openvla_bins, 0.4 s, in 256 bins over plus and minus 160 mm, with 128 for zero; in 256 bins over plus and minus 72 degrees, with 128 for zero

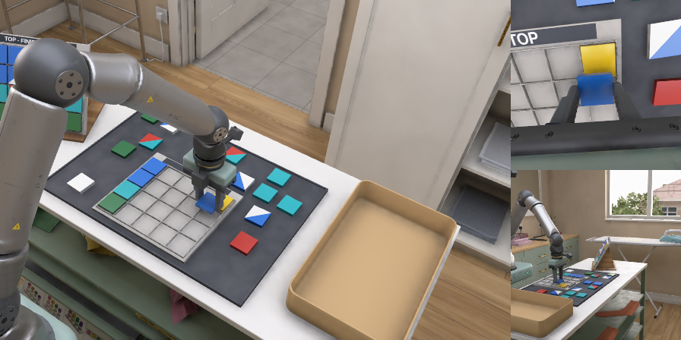R -105 66 1211, -7 70 71, 84 42 -34, 45. Base. Camera 1818, 7 -71 -70

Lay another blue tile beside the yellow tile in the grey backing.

126 139 123 127 127 128 91 128 128 128
